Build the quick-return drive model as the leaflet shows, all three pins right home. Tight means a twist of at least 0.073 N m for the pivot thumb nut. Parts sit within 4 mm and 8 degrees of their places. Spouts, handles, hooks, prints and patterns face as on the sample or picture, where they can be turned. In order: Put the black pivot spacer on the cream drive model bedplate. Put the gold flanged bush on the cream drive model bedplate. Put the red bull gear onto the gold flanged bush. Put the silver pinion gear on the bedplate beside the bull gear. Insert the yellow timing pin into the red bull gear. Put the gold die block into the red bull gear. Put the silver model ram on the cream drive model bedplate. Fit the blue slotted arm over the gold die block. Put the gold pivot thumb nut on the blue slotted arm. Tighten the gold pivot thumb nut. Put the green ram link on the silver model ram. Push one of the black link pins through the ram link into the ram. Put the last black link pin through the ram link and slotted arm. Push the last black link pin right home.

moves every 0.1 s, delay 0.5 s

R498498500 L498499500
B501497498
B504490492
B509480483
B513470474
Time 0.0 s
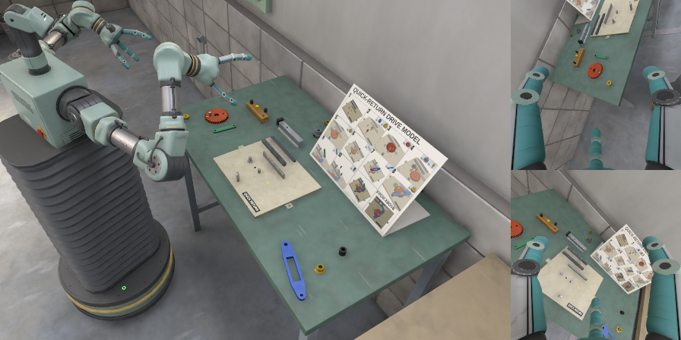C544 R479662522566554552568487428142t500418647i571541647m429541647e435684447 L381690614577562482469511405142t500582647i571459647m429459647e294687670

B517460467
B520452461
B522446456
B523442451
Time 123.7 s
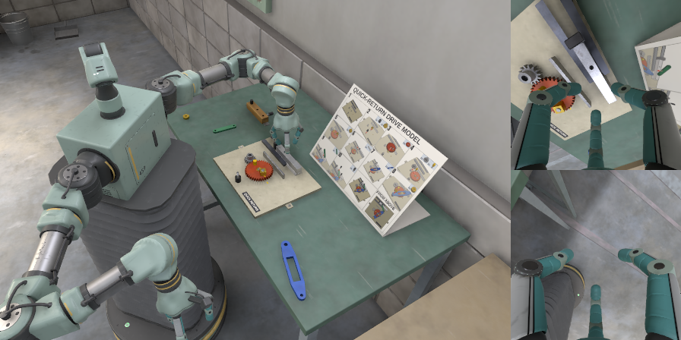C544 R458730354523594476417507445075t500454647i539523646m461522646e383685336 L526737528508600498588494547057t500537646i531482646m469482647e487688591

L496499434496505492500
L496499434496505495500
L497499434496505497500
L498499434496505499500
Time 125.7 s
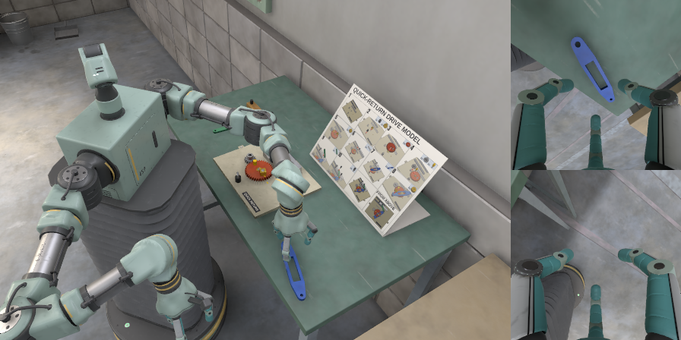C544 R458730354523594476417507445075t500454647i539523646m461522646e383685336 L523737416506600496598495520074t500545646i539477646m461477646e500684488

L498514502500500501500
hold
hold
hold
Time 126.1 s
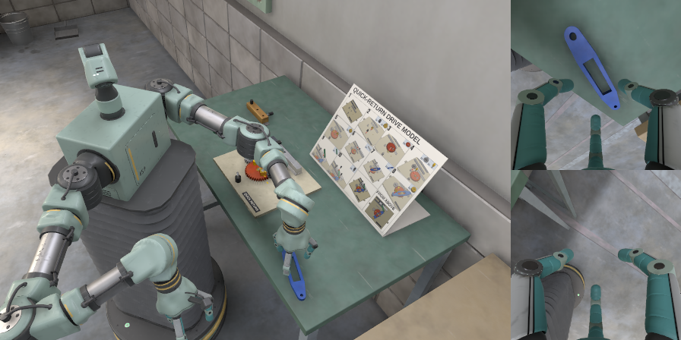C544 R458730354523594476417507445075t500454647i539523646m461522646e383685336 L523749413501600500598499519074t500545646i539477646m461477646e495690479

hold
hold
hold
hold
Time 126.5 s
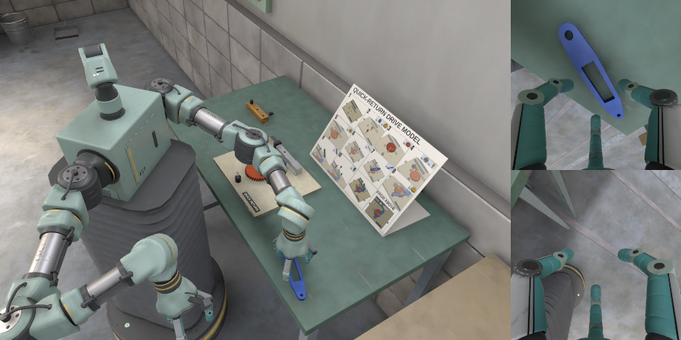C544 R458730354523594476417507445075t500454647i539523646m461522646e383685336 L523755413500600500598500519074t500545646i539477646m461477646e493694477

hold
hold
hold
L499498504
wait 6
L498508502
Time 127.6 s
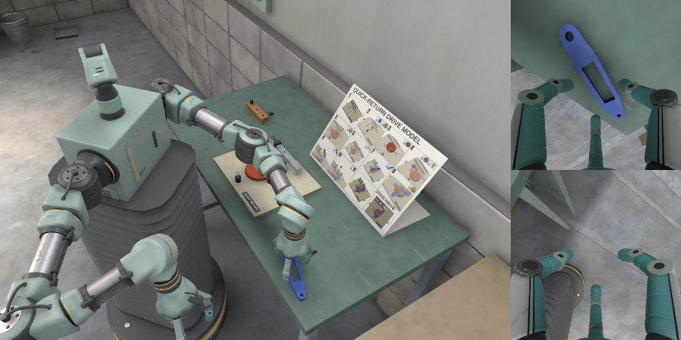C544 R458730354523594476417507445075t500454647i539523646m461522646e383685336 L523755413500600500598500519074t500545646i539477646m461477646e494694478

L497518503
L497524503
L498521503
L498513502
hold
L498500502
Lt500496500i497502500m503502500
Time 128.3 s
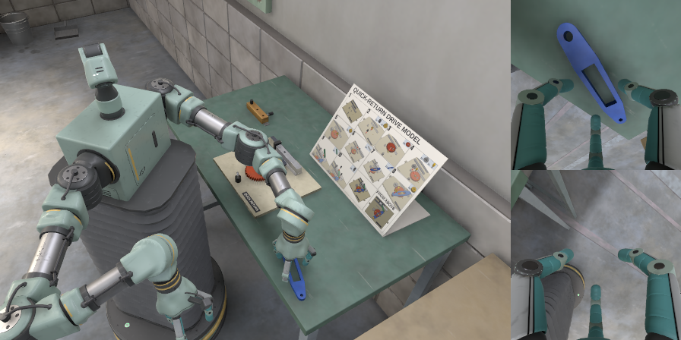C544 R458730354523594476417507445075t500454647i539523646m461522646e383685336 L522759413500600500598500519074t500545646i539477646m461477646e493695478

Lt500488500i490506500m510506500
hold
Lt500493500i494504500m506504500
Lt500498499i497502499m504502499
Lt500494498i493504498m507505498
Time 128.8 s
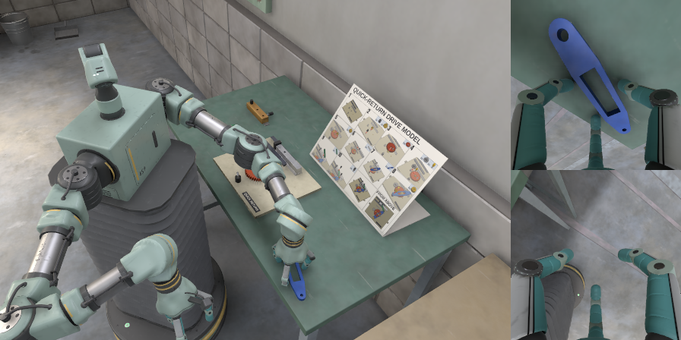C544 R458730354523594476417507445075t500454647i539523646m461522646e383685336 L522763413500600500598500519074t500545646i539477646m461477646e493699478

Lt500493498i492505498m509505498
Lt500491498i491506498m509506498
Li493506498m508506498
Lt500491498m506506498
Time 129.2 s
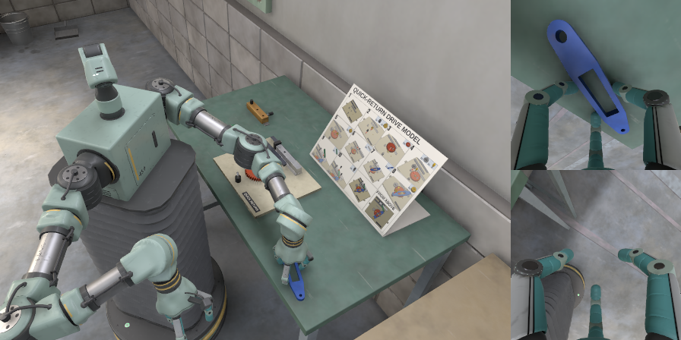C544 R458730354523594476417507445075t500454647i539523646m461522646e383685336 L522763413500600500598500519058t500536647i532481646m468481647e493699478

Li495506498
L499499502500499500500
Li496507498m505507498
hold
L499496502
L499485502m504507498
L499470502
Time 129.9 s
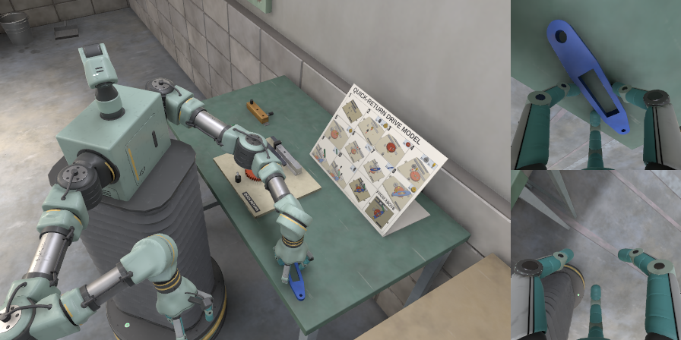C544 R458730354523594476417507445075t500454647i539523646m461522646e383685336 L522763414500600500598500519052t500536646i528482646m472482646e493699478

L498454503
L498446506500498500500i497507499m503507499
L496452515500494500500
L494464525500490500500e516488527
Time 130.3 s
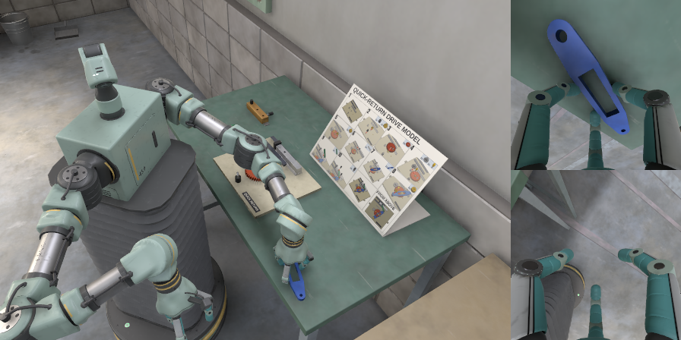C544 R458730354523594476417507445075t500454647i539523646m461522646e383685336 L522763414500600500598500520052t500536646i528483646m472482646e493699478

L492480536500485500500e520501539
L490490543500481500500e520509545
L489497548500478500500e519511549
L489498549500478500500e516511548
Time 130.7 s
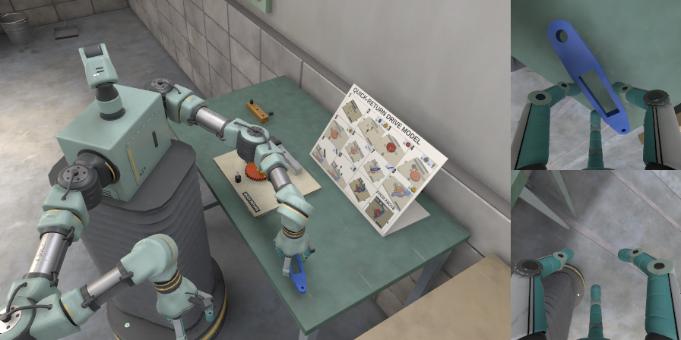C544 R458730354523594476417507445075t500454647i539523646m461522646e383685336 L522751414500600500598500521052t500536646i528483646m472483646e495691480

L489499549501478501500e513509545
L489497548501478501500
L489498548501478501500
L489498548500478500500
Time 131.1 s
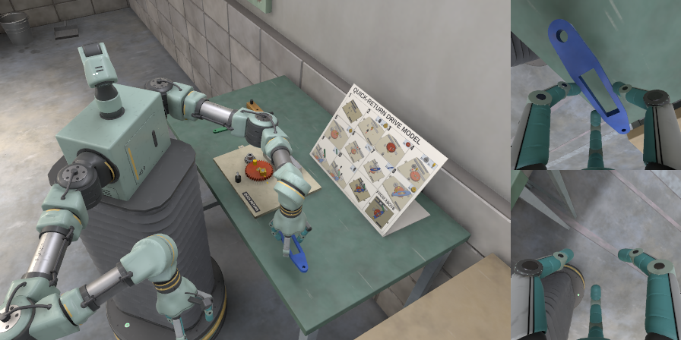C544 R458730354524594476417507445075t500454647i539523646m461522646e383685336 L520742424501600500593500536052t500536647i529483646m471483646e502689493

L490499548500478500500e503507545
L489499548500478500500e502502544
L489498548500478501500e499504544
L489499548501478501500
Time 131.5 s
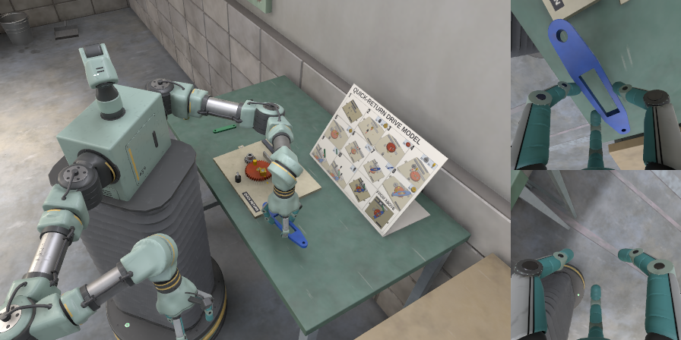C544 R458730354523594476417507445075t500454647i539523646m461522646e383686336 L517742441500600500580500560052t500536647i529483646m471483646e508693511

L490498548501478501500
L490499548501478500500i498507499m502507499
L489499549500478500500
L489498548500478500500e490500545
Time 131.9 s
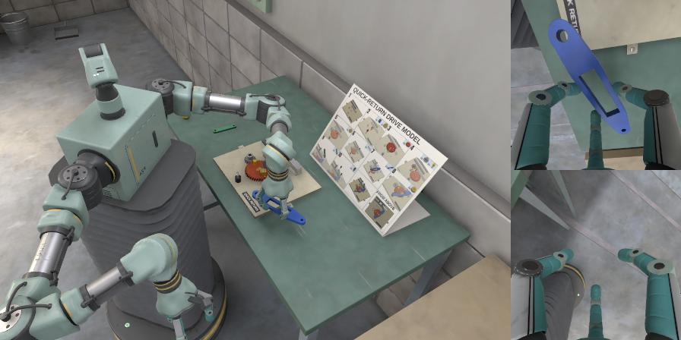C544 R458730354524594476417507445075t500454647i539523646m461522646e383685336 L513742458501600500560500580052t500536647i529483646m471483646e509695528

L489498548500478500500e488498545
L489498548501478500500
L489498548501478500500
L490499547501478501500
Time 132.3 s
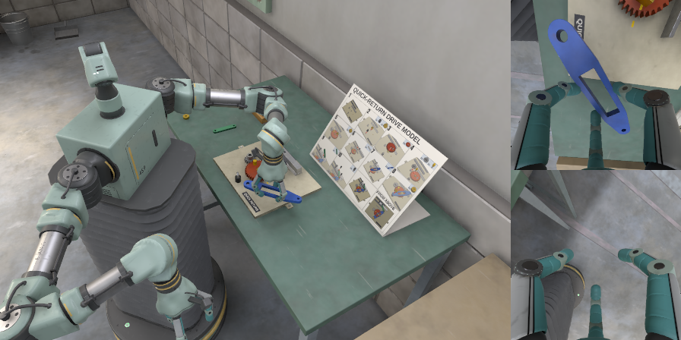C544 R458730354524594476417507445075t500454647i539523646m461522646e382685336 L510742473500600501540500592052t500536647i529483646m471483646e508698543

L491501542500481500500
L492504535500484500500
L494510523500490500500
L497514513500494500500
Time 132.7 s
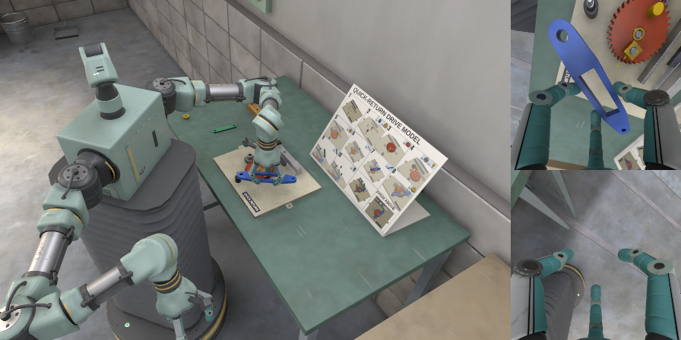C544 R458730354523594476417507445075t500454647i539523646m461522646e382685336 L506742492500600500510500600053t500536647i529483646m471483646e504698560

L498511505
L499505502501499500500
hold
hold
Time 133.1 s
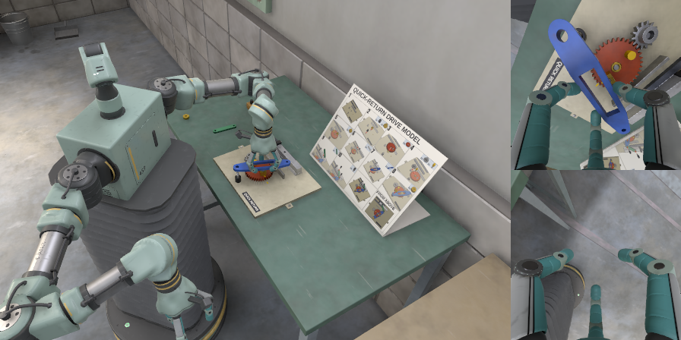C544 R458730354524594476417507445075t500454647i539523646m461522646e382685336 L503743507500600501485499599053t500536647i529483646m471483646e497700575

hold
hold
hold
hold
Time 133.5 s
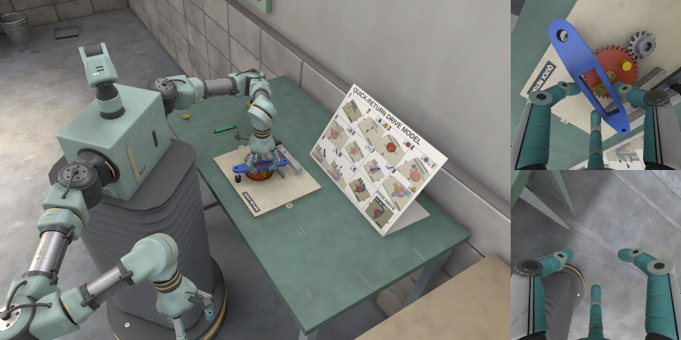C544 R458730354523594476417507445075t500454647i539523646m461522646e383685336 L503747510500600501480499598053t500537647i529483646m471483646e494702578

hold
hold
hold
L499499499
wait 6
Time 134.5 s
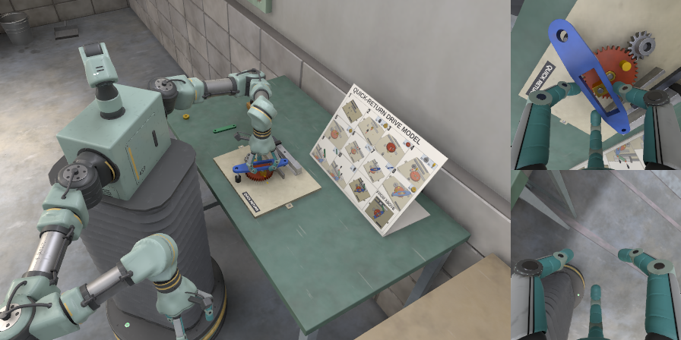C544 R458730354523594476417507445075t500454647i539523646m461522646e382685336 L503747510500600501480499598053t500537647i529483646m471483646e494702578

L501501500
L502504499
L501508499500500501500
L500511500
L499513501
L499514501
L499510501
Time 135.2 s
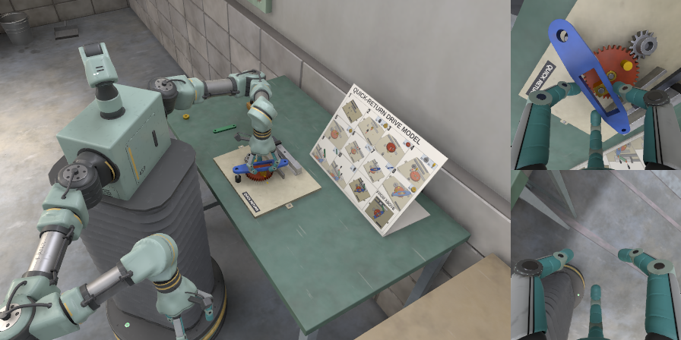C544 R458730354523594476417507445075t500454647i539523646m461522646e382685336 L503747510500600501480499598053t500537647i529483646m471483646e495702577

hold
hold
hold
Lt500493498i498505499m502505499
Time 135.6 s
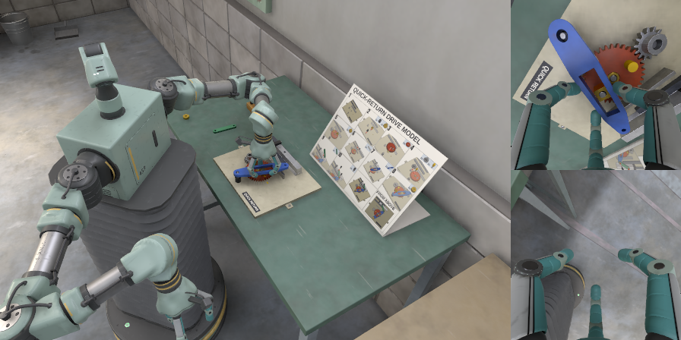C544 R458730354523594476417507445075t500454647i539523646m461522646e382685336 L503752509499600501480498598053t500537647i529483646m471483646e494705577

Lt500497500i499502500m501502500
Lt500501500i501500500m499500500
Lt500502500i502499500m498499500
Lt500503500i503498500m497498500
Lt500503500i504498500m496498500
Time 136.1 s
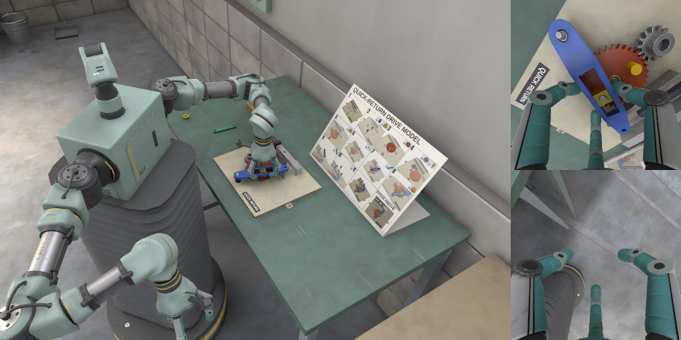C544 R458730354523594476417507445075t500454647i539523646m461522646e382685336 L503754509499600501480498598053t500537647i529483646m471483646e494706577

Lt500504500i506497500m494497500
Lt500502500
hold
hold
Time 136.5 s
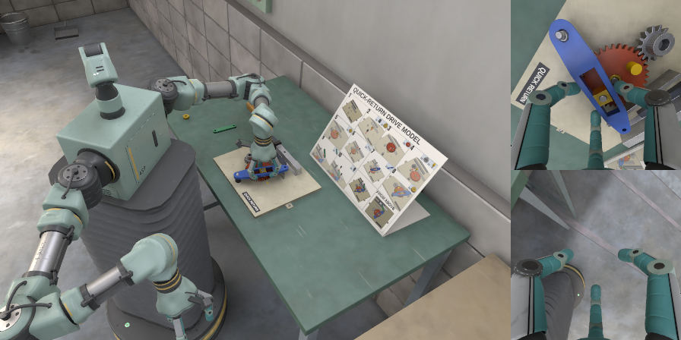C544 R458730354523594476417507445075t500454647i539523646m461522646e382685336 L503754509499600501480498598056t500539647i530482646m470483646e494706577

hold
hold
L499489501
L499477501
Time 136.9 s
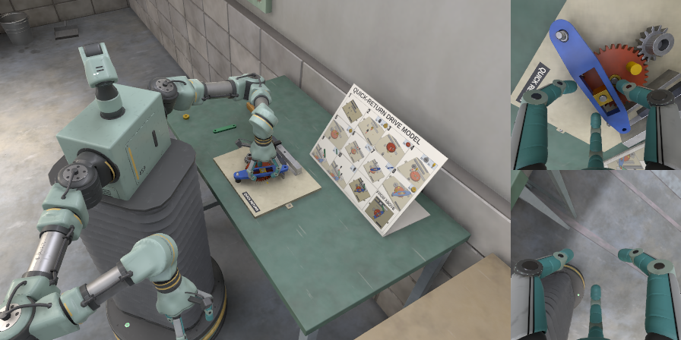C544 R458730354523594476417507445075t500454647i539523646m461522646e382685336 L503754509499600501480498598067t500543647i536480646m464480646e494706577

L499464501
L499458500
L499460500
L499468500
L499481501500500500500
hold
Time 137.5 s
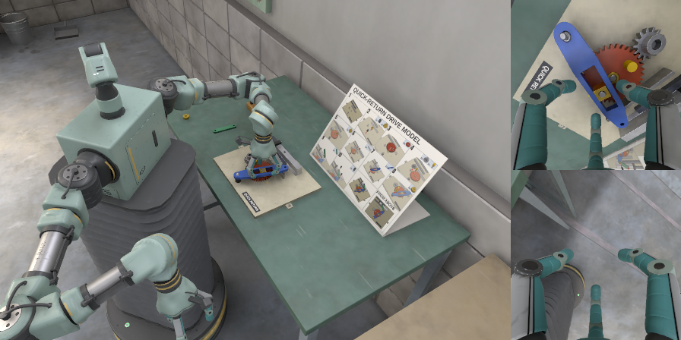C544 R458730354523594476417507445075t500454647i539523646m461522646e383685336 L503750510499600501480498598067t500543647i536479646m464479646e494705577

hold
hold
hold
B501499505
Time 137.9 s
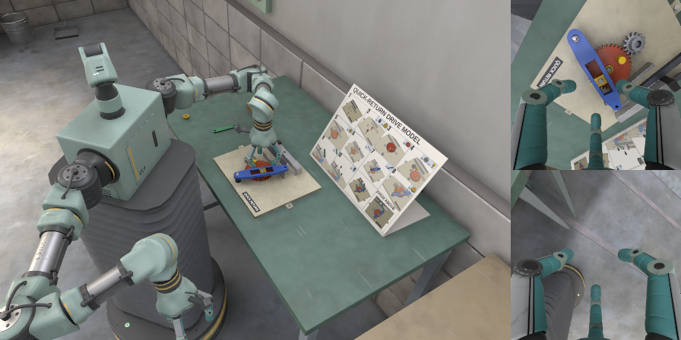C544 R458730354523594476417507445075t500454647i539523646m461522646e383685336 L503737509499600501480499598068t500543647i536479646m464479646e497697576

B502498514
B503497524
B504496533
B506494543
B507493552
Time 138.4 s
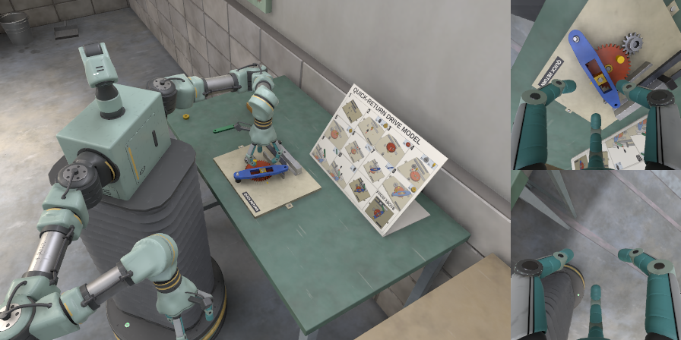C544 R458730354523594476417507445075t500454647i539523646m461522646e383685336 L503736509499600501480498598068t500543647i536479646m464479646e497696576

B508492559
B509492565
B510491571
B510491575
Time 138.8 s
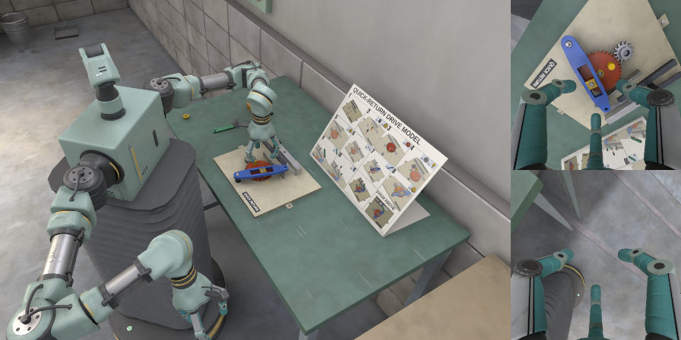C544 R469730358525594478421507439075t500454647i539523646m461522646e393685334 L502736516499600501472498596068t500543647i536479646m464479646e491696581

B510490578
B511490580
B512490582
B511490581
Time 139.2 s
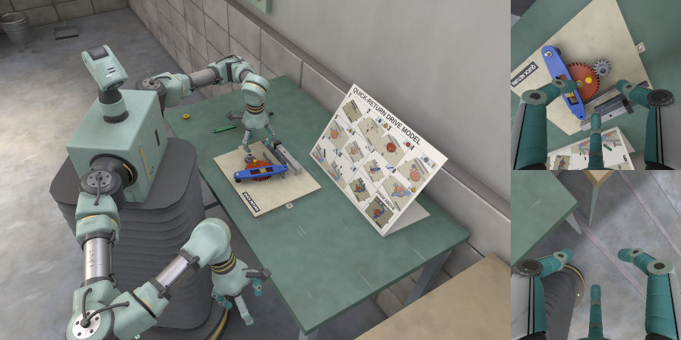C544 R493730370529594483434507425075t500454647i539523646m461522646e420685333 L496736532499600501455498589068t500543647i536479646m464479646e475696593

B511490579
B510490576
B510491572
B509492566
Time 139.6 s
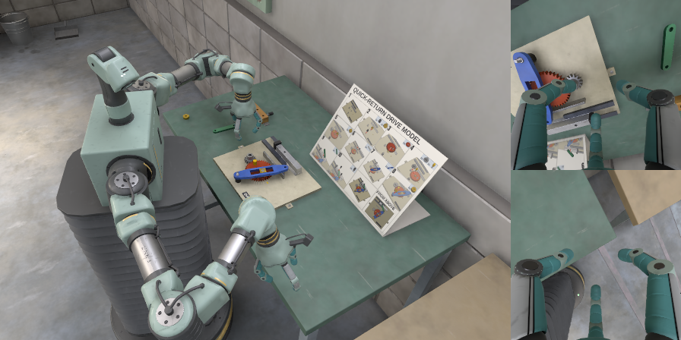C544 R519730392532594490453507412075t500454647i539523646m461522646e457685338 L484736549499600501435499576068t500543647i536479646m464479646e450696604

B508492559
B507493552
B506494544
B505496535
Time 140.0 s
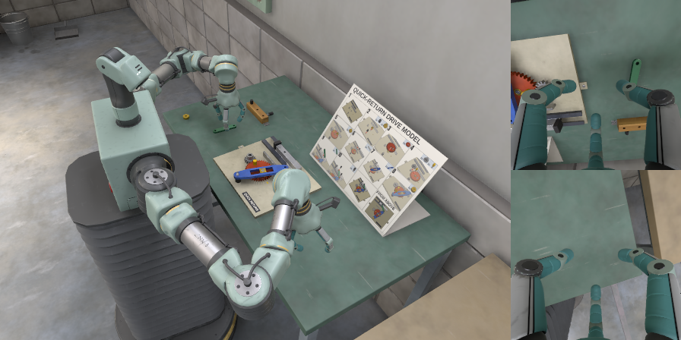C544 R540730419533594498475507403075t500454647i539523646m461522646e493685352 L470736564498600500419498559068t500543647i536479646m464479646e423696609

B503497525
B502498515
hold
hold
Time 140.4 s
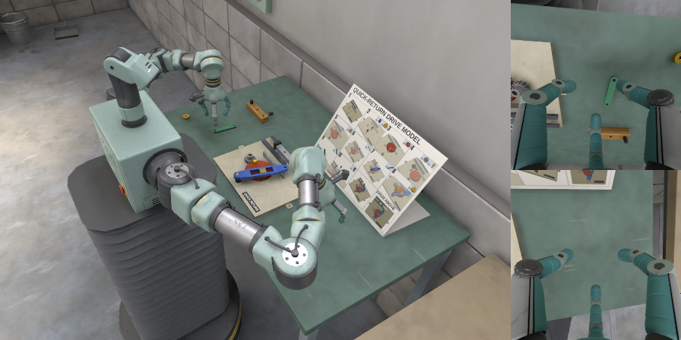C544 R551730441533594504492507401075t500454647i539523646m461522646e517685369 L457736572498600500410499544068t500543647i536479646m464479646e402696608

L498499501t500498499i499500500m501500500 B500500500
L492499507503504498500t500490499i492504500m508504500
L484498516506507496500t500488500i490506500m510506500
L475498525509512494500t500495500i496502500m504502500
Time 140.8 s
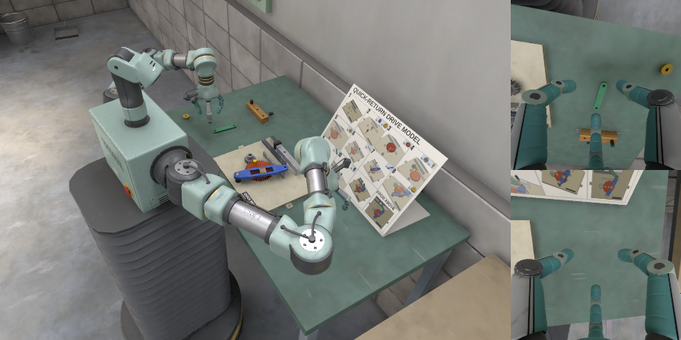C544 R554730450533594506499507400075t500454647i539523646m461522646e527685377 L451736575498600500408499539068t500543647i536479646m464479646e392696607

L468498532510515493500t500497500i495503499m505503499
L463498538510518495500t500497500i498502500m502502500
L460498542508519498500t500497499i497502499m503502499
L460499543504519502500t500494498i494504498m506504498
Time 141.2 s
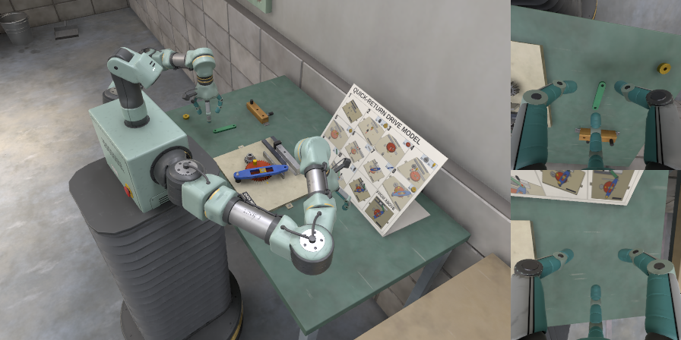C544 R554730450533594506499507400075t500454647i539523646m461522646e527685377 L450736576500600502409499541059t500537646i533481647m467481647e391695607

L462500542500519504500t500499500i499500500m501500500
L466501539495518506500t500497499i496502499m504502499
L470503534492516507500t500502501i501499501m499499501
L478511525492511506500t500498499i496502499m504502499
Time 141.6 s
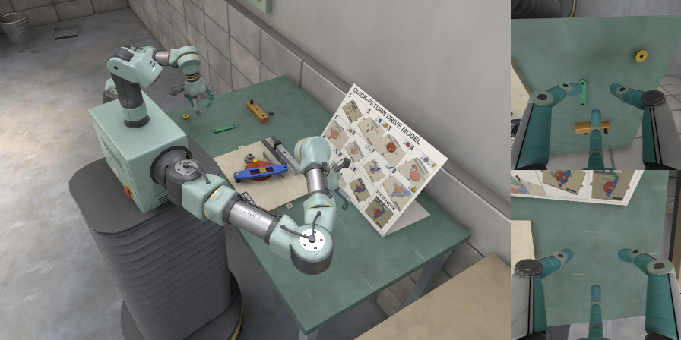C544 R554730450533594506499507400075t500454647i539523646m461522646e527685377 L441735586508599511416500554047t500532646i527484646m473484646e373692606

L486520515494507504500t500501501i500500501m500500501
L493529507496504503500t500497499i496503499m504502499
L496535502t500503501i502499501m498499501
L498535500499500501500t500501501i503498501m497499501
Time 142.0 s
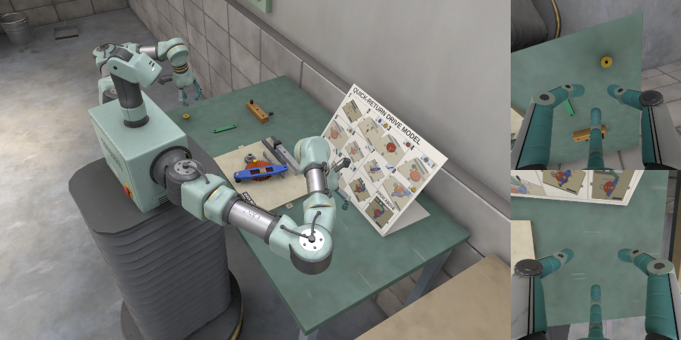C544 R554730450533594506499507400075t500454647i539523646m461522646e527685378 L427736603506599509433497574039t500528645i524486645m476486645e355688602

L499532499499499501500
L499520499m498499501
L500509499
hold
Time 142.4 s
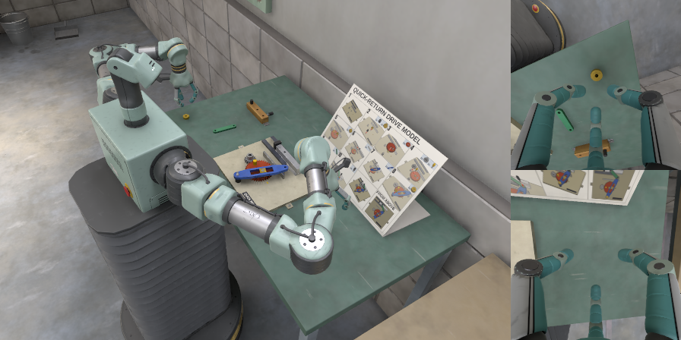C544 R554730450533594506499507400075t500454647i539523646m461522646e527685378 L422744609501600501440500580035t500527645i522488645m478487645e351688600

hold
hold
hold
hold
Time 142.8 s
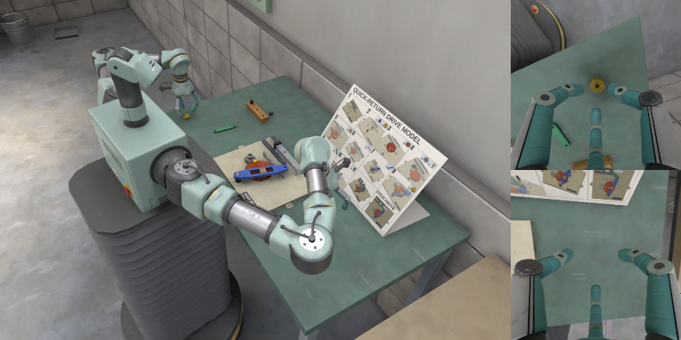C544 R554730450533594506499507400075t500454647i539523646m461522646e527685378 L421754609500600500440500580041t500529647i525485646m475486647e352691600

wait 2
L496508500500501499500
L494518501
L494523500
L496521500
L498513499
L499506499
hold
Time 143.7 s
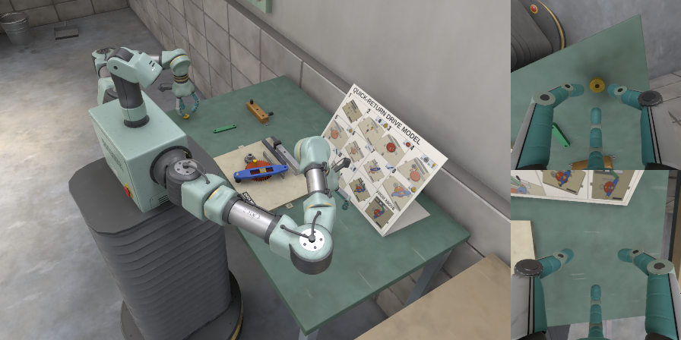C544 R554730450533594506499507400075t500454647i539523646m461522646e527685378 L422755609500600500440500580042t500529647i525485646m475486647e352692600

Lt500496500i497502500m504502500
Lt500495500i496502500m505502500
Lt500495500i496502500m505502500
Lt500495500i496502500m505503500
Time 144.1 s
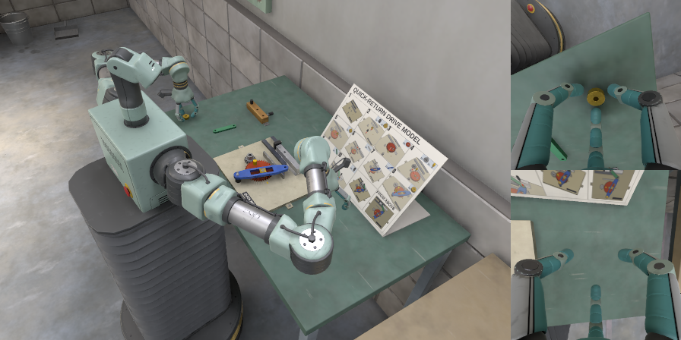C544 R554730450533594506499507400075t500454647i539523646m461522646e527685378 L420763609500600500440500580042t500529647i525485646m475486647e351693600

Lt500495500i496503500m505503500
Lt500495500i496503500m505503500
Lt500495500i496503500m505503500
Lt500501500i496502500m500500499
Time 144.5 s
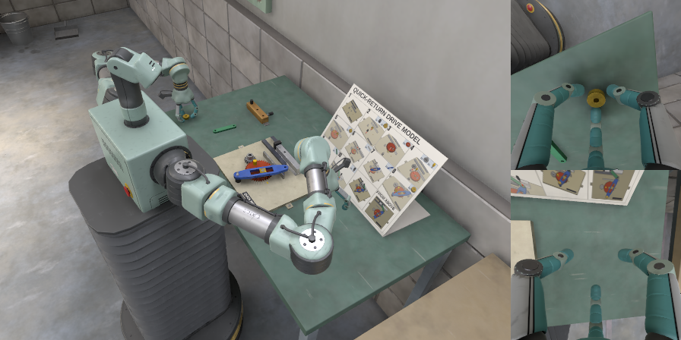C544 R554730450533594506499507400075t500454647i539523646m461522646e527685378 L420763609501600500440500580037t500526647i523486646m477487647e351693600

Lt500498499i498501499m503503498
Lt500494497i494503497m508505496
Lt500492497i493504496m510506496
hold
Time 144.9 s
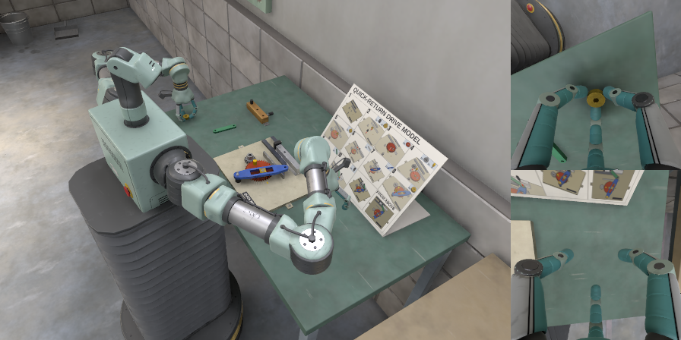C544 R554730450533594506499507400075t500454647i539523646m461522646e527685378 L420763609501600500440500580026t500521647i519489646m482489647e351693600

hold
hold
L499485500
L500471499
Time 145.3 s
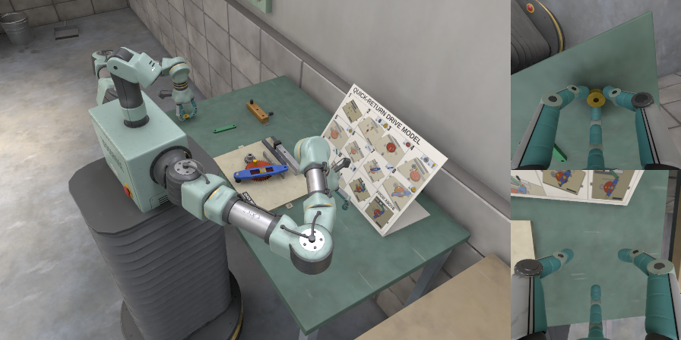C544 R554730450533594506499507400075t500454647i539523646m461522646e527685378 L420763609501600500440500580024t500520647i517490647m483490647e351693600

L501455498
L502448494
L507454485500501500500t500492497i492505496m509506495
L515465473i491505496m510507495
